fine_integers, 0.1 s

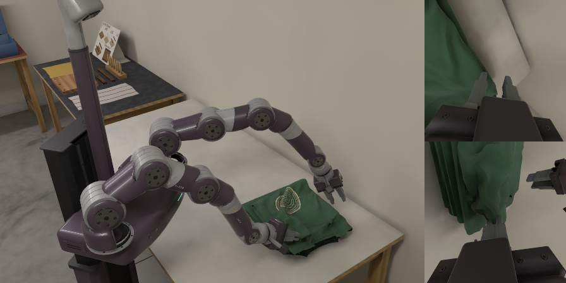R 498 232 98, 57 65 -50, 17 50 85, 4. L 619 452 122, 40 19 -89, 90 9 43, 33. Base. Camera 664 -891 1137, -32 80 -50, 94 34 -6
49798,23199,9811,6174,23062,12412,385,61930,45230,12183,19077,21714,6239,3270,0,0,0

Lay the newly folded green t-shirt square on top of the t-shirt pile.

49303,22121,8795,6636,23039,12514,234,61933,45222,12184,19077,21715,6240,3270,-1,2,2
